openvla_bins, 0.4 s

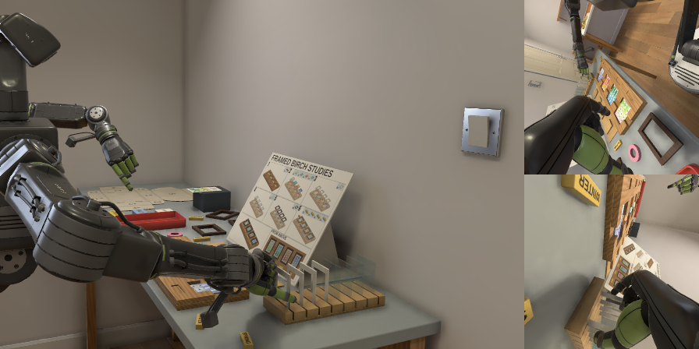R 37 238 1085, 76 44 48, -45 -16 88, 43, tips 15 7 125, 15 88 126, 6 43 74, -10 40 66, -21 39 59. L -397 26 1560, 38 87 31, -35 -17 92, 64, tips 15 7 124, 15 -100 125, 6 -44 75, -10 -40 66, -22 -39 59. Base. Camera 461, 3 -99 -16

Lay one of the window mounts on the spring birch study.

128 128 128 128 128 128 68 128 131 128 128 125 128 128 128 124 128 128 124 128 129 125 128 128 128 128 128 128 169 128 128 128 128 128 128 128 128 128 128 128 128 128 128 128 128 128 128
